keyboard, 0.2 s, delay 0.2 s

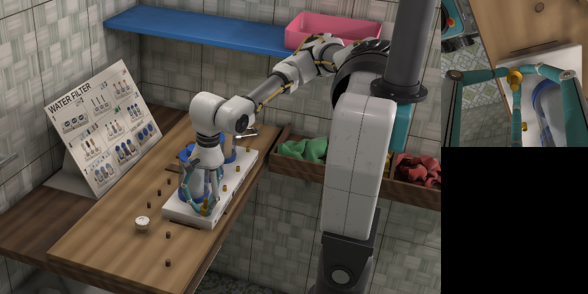R -1 855 1158, 0 100 0, -42 0 91, 21, tips 0 -16 198, 16 5 199, -12 12 198. Base. Camera 1702, 2 50 87, 100 -5 0

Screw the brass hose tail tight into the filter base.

> e5 z8 middle -1 -2 0
